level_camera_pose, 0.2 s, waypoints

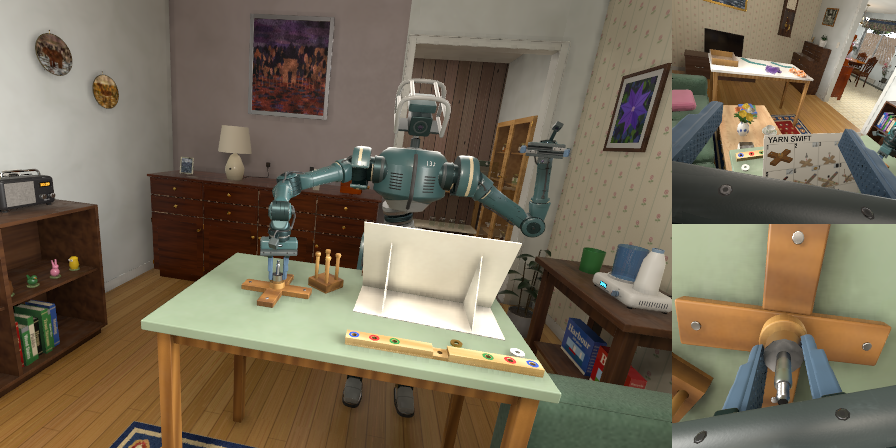R -148 429 995, 0 100 1, -98 1 -20, 33. L 673 -24 1113, -55 7 -83, -83 0 55, 110. Base. Camera 1264, 2 24 97, 100 -9 0
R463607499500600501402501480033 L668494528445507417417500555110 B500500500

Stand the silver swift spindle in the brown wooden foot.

R463607498501600500400501507000
